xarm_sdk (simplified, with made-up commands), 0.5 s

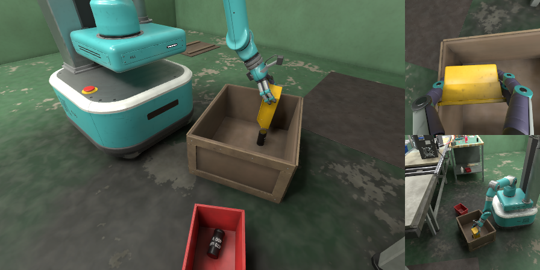R 494 304 196, 58 25 -78, 30 -95 -8, 74, tips 0 -46 122, 10 42 123, -10 42 123. Camera 734 -357 540, -51 58 -63, 75 66 0
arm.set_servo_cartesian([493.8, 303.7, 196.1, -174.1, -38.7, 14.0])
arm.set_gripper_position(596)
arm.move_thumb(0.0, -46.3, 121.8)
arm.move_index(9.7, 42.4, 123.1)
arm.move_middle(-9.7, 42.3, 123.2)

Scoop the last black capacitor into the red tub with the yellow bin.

arm.set_servo_cartesian([521.0, 220.5, 196.0, -174.1, -38.7, 14.1])
arm.set_gripper_position(475)
arm.move_thumb(0.0, -13.2, 117.5)
arm.move_index(9.7, 14.9, 120.1)
arm.move_middle(-9.7, 16.2, 120.2)
